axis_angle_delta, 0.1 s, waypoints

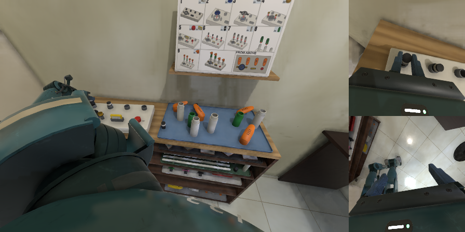R 282 -361 257, 0 0 -100, 0 -100 0, 110. L 105 883 114, 50 51 -70, 72 -69 0, 23. Base. Head 49 41. Camera 84 64 529, 49 57 -66, 76 -65 0

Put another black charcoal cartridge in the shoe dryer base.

right position: 0.0 0.0 -0.1
left position: -0.3 -0.1 -0.4; rotation: -0.71 0.67 -0.21 0.6; gripper: 1.4
base: 0.0 0.0 0.0
head: -0.1 0.0
